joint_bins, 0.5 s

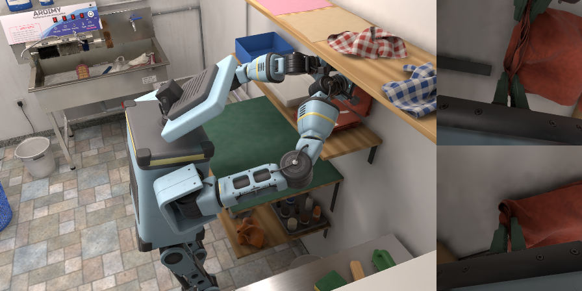R joints 112 18 -73 68 36 -51 -38, 723 -83 1431, 97 19 -13, -13 0 -99, 8. L joints 112 10 -73 63 34 -51 -35, 720 22 1431, 97 -22 -12, -13 0 -99, 6. Torso joints 511. Base. Camera -113 -1012 2092, 22 74 -64, 95 -32 -5

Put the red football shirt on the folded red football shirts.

125 139 123 156 124 116 144 14 122 139 128 157 123 112 140 12 128 128 128 128
